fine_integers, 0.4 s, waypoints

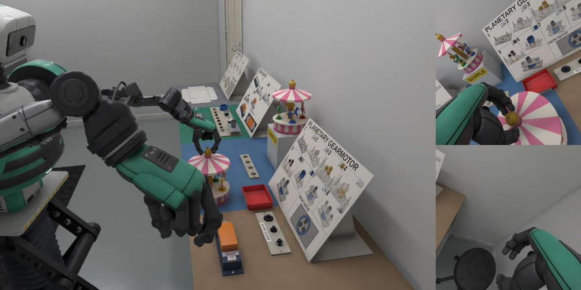R 498 -401 1210, -1 -1 -100, 98 -18 -1, 34, tips 15 22 124, 24 72 126, 6 71 125, -10 40 66, -21 39 60. L 493 283 997, 1 -1 -100, -94 -33 -1, 27, tips 15 -26 124, 24 -68 125, 6 -68 125, -10 -40 66, -21 -39 59. Base. Camera 561 -768 1512, -3 90 -43, 100 1 -4
49766,-40080,120980,24102,20140,-136,3413,1500,2225,12412,2422,7163,12569,575,7113,12516,-996,4028,6589,-2098,3914,5985,49285,28258,99659,-25635,18125,-231,2691,1476,-2609,12400,2377,-6781,12502,616,-6820,12520,-1003,-4012,6554,-2147,-3877,5906,0,0,0

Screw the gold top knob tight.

49793,-40081,120968,24104,20145,-132,3418,1514,2231,12413,2419,7168,12567,573,7117,12513,-1008,4035,6549,-2061,3911,5985,49369,28238,99706,-28630,12613,-142,1778,1476,-2959,12400,2377,-6263,12504,615,-6121,12523,-1006,-4012,6524,-2121,-3880,5910,0,1,0
